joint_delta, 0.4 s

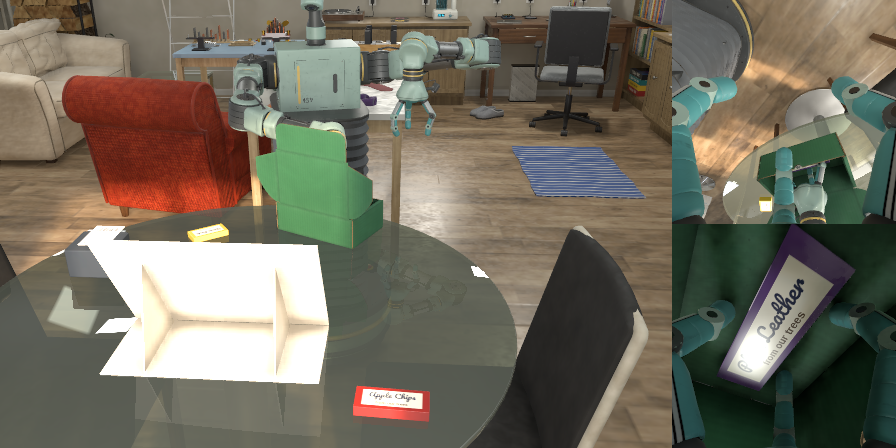R joints 85 10 -96 69 117 -98 -50, 574 -29 20, 0 0 -100, -75 66 0, 87, tips 0 -54 146, 43 26 146, -43 25 146. L joints 107 55 -88 127 147 -118 -12, 378 242 214, 2 -1 -100, 58 81 0, 89, tips 0 53 147, 45 -26 147, -45 -26 147. Torso joints 264. Base. Camera 2217 -243 762, -90 12 -41, 14 99 -2

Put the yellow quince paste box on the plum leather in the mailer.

R499502500500499500498499t500502500i502501500m499501500 L500500500500500500500501t500500500i500500500m500500500 B500500500
